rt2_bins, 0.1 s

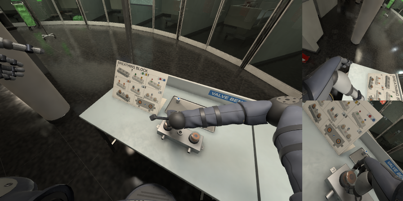R 488 -50 91, 0 1 -100, 100 -1 0, 29, tips 14 15 124, 15 75 125, 7 44 66, -10 41 59, -21 40 53. L 393 409 509, 71 -27 -65, 6 -90 43, 96, tips 15 12 123, 21 -106 124, 4 -106 125, -13 -107 122, -28 -104 102. Base. Camera 129 10 662, 68 8 -73, 12 -99 0

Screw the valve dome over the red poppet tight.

0 127 128 128 129 128 87 217 128 128 128 128 128 128 128 128 128 128 128 128 128 128 128 128 128 128 128 128 128 0 128 128 128 128 128 128 128 128 128 128 128 128 128 128 128 128 128 128
